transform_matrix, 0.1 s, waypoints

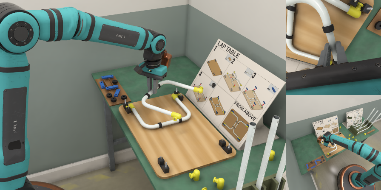R 693 159 807, 1 1 -100, -54 84 0, 15. Camera 138 -903 1546, 36 76 -54, 90 -44 -1
matrix: -0.843 -0.538 0.005 0.693 -0.537 0.843 0.009 0.159 -0.009 0.004 -1.000 0.807; gripper: 0.015

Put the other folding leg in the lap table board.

matrix: -0.968 -0.251 0.001 0.694 -0.251 0.968 -0.001 0.069 -0.001 -0.001 -1.000 0.807; gripper: 0.000
